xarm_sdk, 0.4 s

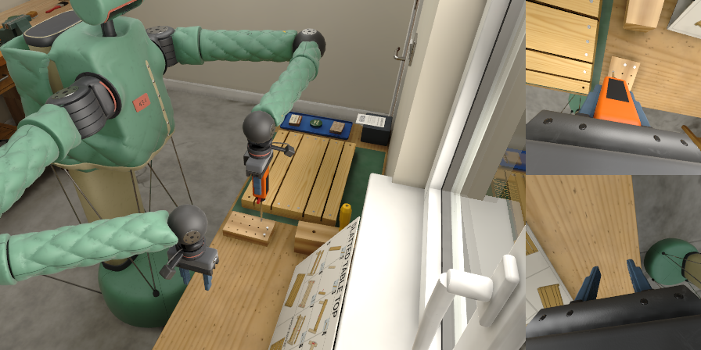R 545 -499 132, 0 0 -100, -100 -1 0, 48. L 597 -153 182, 2 0 -100, 0 -100 0, 42. Base. Camera 903 -1049 1009, -24 73 -64, 95 32 0
right.set_servo_cartesian([545.3, -498.6, 131.7, -179.8, -0.1, -89.5])
right.set_gripper_position(367)
left.set_servo_cartesian([597.1, -152.9, 182.1, -179.9, -1.2, -0.2])
left.set_gripper_position(323)
base.move(0.0, 0.0, 0.0)

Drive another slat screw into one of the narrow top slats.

right.set_servo_cartesian([545.9, -498.7, 131.3, -179.8, -0.1, -89.5])
left.set_servo_cartesian([597.8, -152.9, 186.5, -179.9, -1.1, -0.2])
left.set_gripper_position(248)
